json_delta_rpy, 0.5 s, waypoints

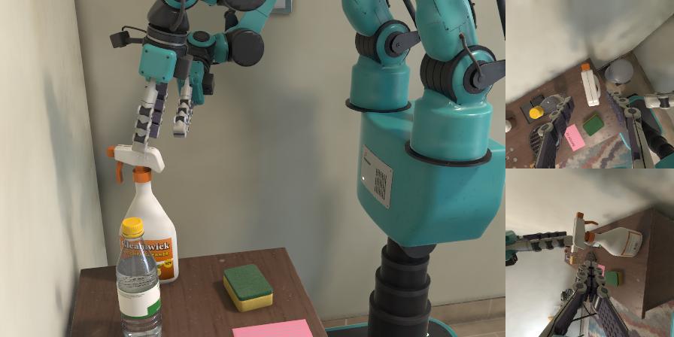R 573 102 263, 26 87 -43, -12 -41 -90, 0. L 637 215 294, 25 -8 -97, -29 -96 0, 64. Camera 632 1130 616, -18 -90 -39, -98 19 0

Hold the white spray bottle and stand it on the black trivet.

{"right": {"position": {"x": 0.1, "y": -0.4, "z": 0.0}, "rotation": {"roll": 0.3, "pitch": -0.1, "yaw": -0.1}}, "left": {"position": {"x": 10.9, "y": -3.7, "z": -45.3}, "rotation": {"roll": 0.0, "pitch": 0.0, "yaw": 0.3}}}
